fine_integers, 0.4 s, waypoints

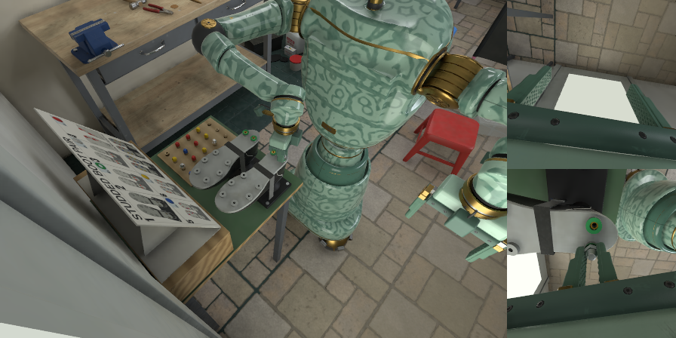R 391 -2 151, 0 0 -100, -93 -37 0, 17. L 407 411 307, 0 0 -100, 0 100 0, 110. Base. Camera 804 332 830, -38 -43 -82, -73 69 -2
39064,-210,15137,-25987,17648,-70,1654,40669,41148,30702,14,-31411,-21,11000,0,0,0

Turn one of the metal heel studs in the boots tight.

39059,-109,15187,-16092,26969,-52,0,40662,41191,30688,14,-31419,-13,11000,0,1,1
